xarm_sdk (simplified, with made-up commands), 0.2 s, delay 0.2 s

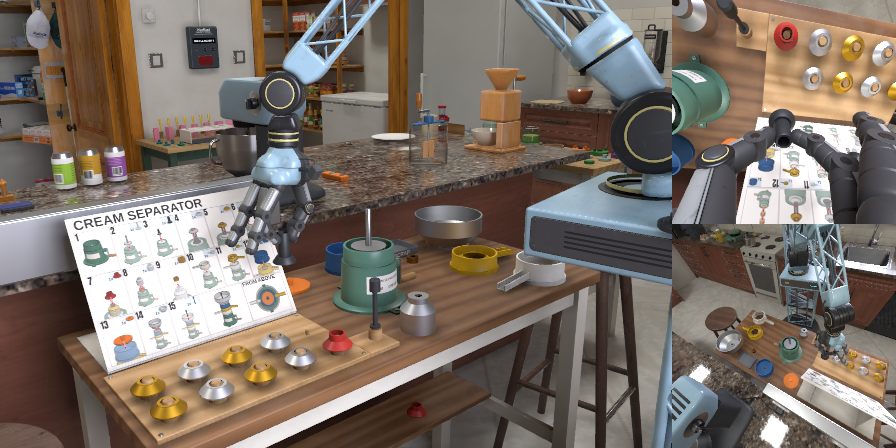R 640 328 201, 1 6 -100, 9 99 6, 17, tips 0 -22 175, 30 98 176, 0 18 177, -30 103 174. Base. Camera -263 1158 573, 65 -71 -28, -74 -67 -3
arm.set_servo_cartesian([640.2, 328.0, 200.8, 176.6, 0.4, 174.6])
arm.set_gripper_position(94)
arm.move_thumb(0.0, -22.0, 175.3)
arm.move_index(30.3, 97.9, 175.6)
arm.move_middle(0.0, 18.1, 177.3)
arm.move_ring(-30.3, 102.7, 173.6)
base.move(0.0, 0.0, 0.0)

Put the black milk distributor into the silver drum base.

arm.set_servo_cartesian([627.3, 237.4, 237.6, 177.2, 0.1, 172.8])
arm.set_gripper_position(13)
arm.move_thumb(0.0, -11.8, 171.9)
arm.move_index(30.3, 97.8, 175.7)
arm.move_middle(0.0, 2.8, 171.4)
arm.move_ring(-30.3, 108.8, 170.0)
base.move(-0.2, 0.0, 0.0)
